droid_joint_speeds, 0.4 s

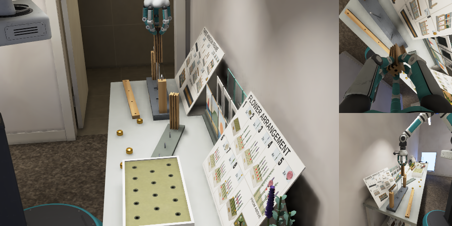R joints -1 34 102 -1 46 113, 599 6 350, -1 -2 -100, -36 -93 2, 29, tips 0 -18 147, 22 -6 149, 14 20 149, -13 21 149, -22 -6 149. Torso joints 882. Base. Camera -77 -1439 784, 40 80 -45, 89 -45 -2

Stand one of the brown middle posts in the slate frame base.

[-0.12, 0.11, -0.11, 0.01, 0.00, 0.09, 0.91, 0.000, 0.000, 0.000, 0.000, 0.000, 0.000, 0.000, 0.000, 0.000, 0.000, 0.000, 0.000, 0.000, 0.000, 0.000, 0.000, 0.000, 0.000, 0.000]
